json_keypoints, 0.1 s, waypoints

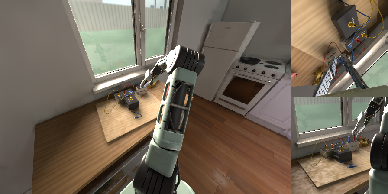R 571 -401 180, 60 7 -80, 40 84 37, 26. Base. Camera -14 79 639, 60 -51 -62, -65 -76 0
{"arm": {"points": [499.6, -409.5, 276.0, 562.2, -420.6, 171.7, 580.6, -382.1, 188.8]}, "base": [0.0, 0.0, 0.000]}

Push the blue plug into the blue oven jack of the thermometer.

{"arm": {"points": [480.3, -400.5, 279.9, 531.4, -403.6, 169.0, 557.0, -371.3, 189.4]}, "base": [-0.1, -0.1, 0.000]}
